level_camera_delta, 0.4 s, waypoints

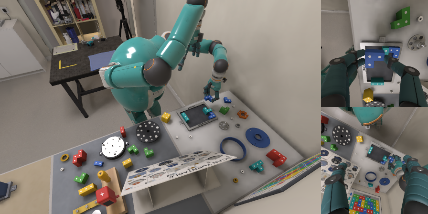R 128 386 618, 0 100 0, 61 0 80, 126, tips 0 -75 146, 12 74 147, -12 74 147. L 308 677 646, 0 100 -1, 38 -1 -92, 39, tips 0 28 145, 12 -27 147, -12 -27 146. Base. Camera 787, -1 76 64, 100 2 0

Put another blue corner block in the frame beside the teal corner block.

R500500500 L451533468500497501485t500489497i500509498m500508498 B500500500
